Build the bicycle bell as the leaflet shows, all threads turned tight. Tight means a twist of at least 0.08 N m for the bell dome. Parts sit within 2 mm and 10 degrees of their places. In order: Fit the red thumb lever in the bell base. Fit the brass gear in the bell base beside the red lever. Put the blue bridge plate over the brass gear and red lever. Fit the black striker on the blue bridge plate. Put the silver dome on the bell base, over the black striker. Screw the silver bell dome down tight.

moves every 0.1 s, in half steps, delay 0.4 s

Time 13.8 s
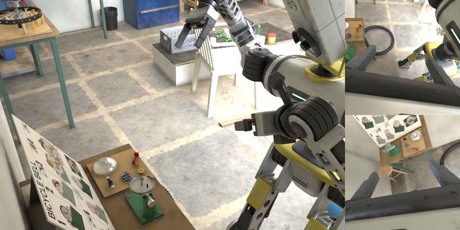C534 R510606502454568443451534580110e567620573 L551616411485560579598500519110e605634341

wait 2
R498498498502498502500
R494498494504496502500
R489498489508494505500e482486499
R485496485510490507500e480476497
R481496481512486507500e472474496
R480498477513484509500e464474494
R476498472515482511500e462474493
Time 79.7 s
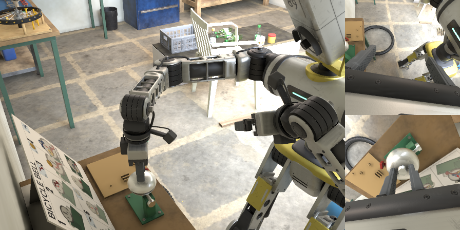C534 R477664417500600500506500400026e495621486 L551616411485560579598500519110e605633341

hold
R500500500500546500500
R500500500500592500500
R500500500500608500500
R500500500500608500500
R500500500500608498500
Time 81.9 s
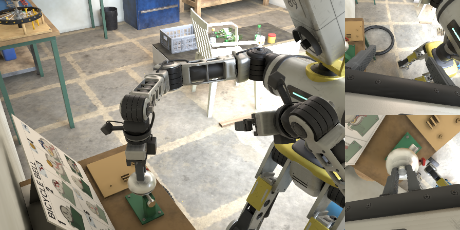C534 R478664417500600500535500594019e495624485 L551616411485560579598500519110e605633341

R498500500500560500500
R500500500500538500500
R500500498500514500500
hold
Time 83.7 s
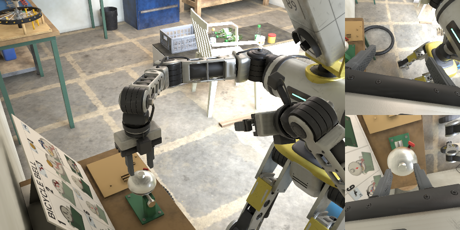C534 R479655418500600500586500551046e495617487 L551616411485560579598500519110e605634341

R513482519e503482518
R505492508e501492508
hold
hold
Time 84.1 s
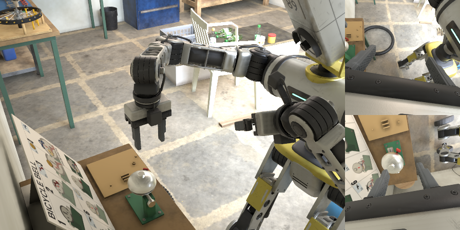C534 R485643428499600499586501551060e496605498 L551616411485560579598500519110e605634341

hold
hold
hold
R500500500
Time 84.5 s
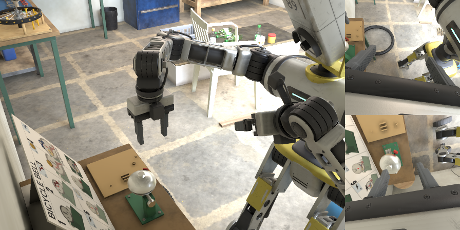C534 R485642429500600500586500551060e496604499 L551616411485560579598500519110e605633341

hold
hold
hold
hold
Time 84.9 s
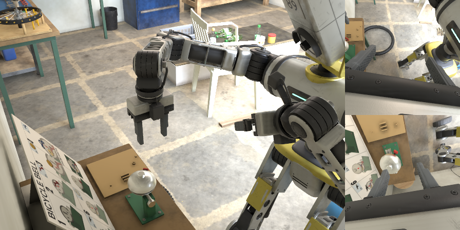C534 R485642429500600500586500551060e496604499 L551616411485560579598500519110e605633341

hold
hold
hold
hold
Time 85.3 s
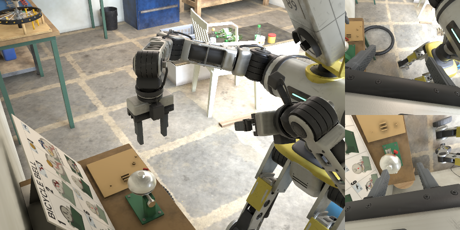C534 R485642429500600500586500551060e496604499 L551616411485560579598500519110e605633341

done
